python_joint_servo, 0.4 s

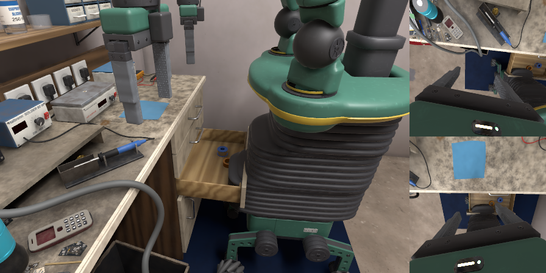R joints -7 16 33 101 -9 66 33, 392 38 525, 0 0 -100, 17 -99 0, 95. L joints 36 15 -3 96 1 70 -50, 385 458 547, 0 0 -100, -19 -98 0, 95. Torso joints 508. Base. Camera 244 833 713, 12 -85 -52, -99 -12 -2
right.servo_j([-0.128, 0.279, 0.575, 1.765, -0.163, 1.145, 0.584])
right.gripper.move(0.095)
left.servo_j([0.629, 0.255, -0.053, 1.670, 0.013, 1.220, -0.879])
left.gripper.move(0.095)
torso.move(0.508)
base.move(0.000, 0.000, 0.000)

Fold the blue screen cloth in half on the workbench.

right.servo_j([-0.096, 0.360, 0.595, 1.748, -0.225, 1.101, 0.320])
right.gripper.move(0.082)
left.servo_j([0.538, 0.219, 0.041, 1.811, -0.006, 1.112, -1.003])
left.gripper.move(0.082)
